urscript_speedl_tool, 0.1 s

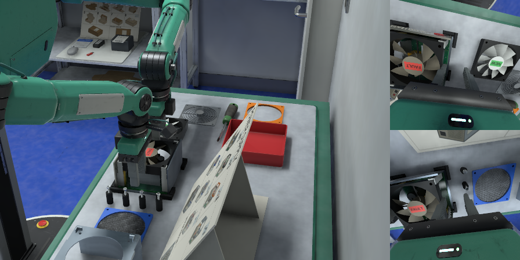R -141 714 979, 1 100 -1, -21 -1 -98, 44. L -101 714 1157, 0 100 1, 22 -1 98, 43. Base. Camera 795, 0 52 86, 100 0 0

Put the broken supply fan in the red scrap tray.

speedl(in_tool([0.004, -0.002, -0.126, 0.00, 0.00, 0.00]), a=5) # right
rq_move(151) # right
speedl(in_tool([-0.003, 0.002, -0.121, 0.00, 0.00, 0.00]), a=5) # left
rq_move(152) # left
set_base([0.000, 0.000, 0.00])
